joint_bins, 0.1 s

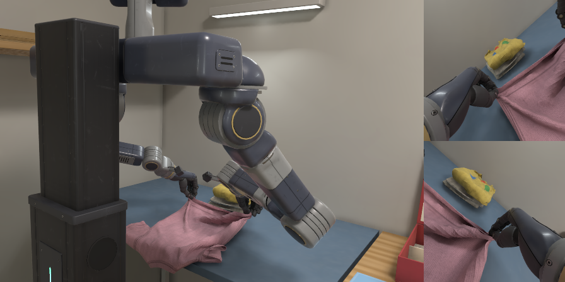R joints 24 41 -89 94 -6 -67 67, 517 16 60, 27 5 -96, 95 15 28, 0, tips 12 51 120, 21 51 124, 4 58 127, -13 49 121, -27 50 109. L joints 81 61 -114 105 14 -34 52, 504 258 60, 28 -3 -96, -95 13 -28, 0, tips 17 -51 119, 17 -59 125, 4 -54 123, -12 -53 122, -27 -54 110. Torso joints 581. Base. Camera -482 -603 484, 78 61 -16, 62 -78 4

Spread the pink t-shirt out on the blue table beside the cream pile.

124 131 132 122 135 130 125 0 128 128 128 128 128 128 128 128 128 128 128 128 128 128 128 120 130 131 122 135 127 128 0 128 128 128 128 128 128 128 128 128 128 128 128 128 128 128 128 128 128 128
